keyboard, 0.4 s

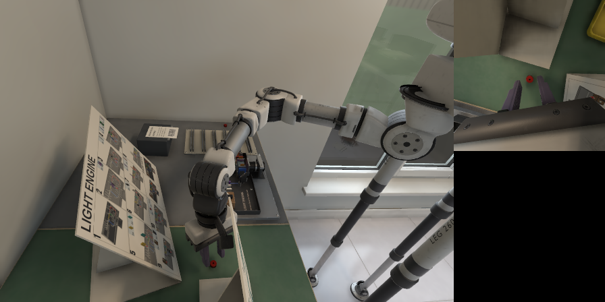R 22 548 300, 11 98 -17, -81 -1 -58, 33. Base. Camera 1389, 6 60 80, 100 -10 0

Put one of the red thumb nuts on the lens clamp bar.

> f22
